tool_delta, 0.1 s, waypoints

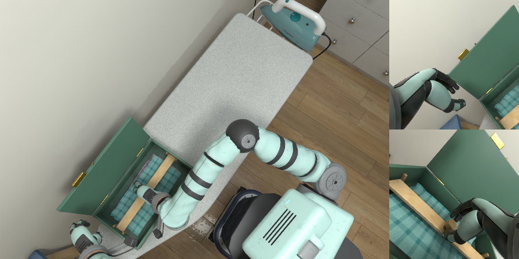R -176 981 31, -17 98 11, -79 -20 58, 31, tips 12 18 104, 18 62 105, 3 61 105. L -275 780 -72, -11 99 8, 81 14 -56, 24, tips 13 -21 105, 18 -57 106, 4 -58 105. Base. Camera 1921, -1 97 25, 100 1 0

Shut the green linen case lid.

R496502475501500500501t500499500i500500500m500501500 L517470490501500501501t500500500i500500500m499500500 B500501500
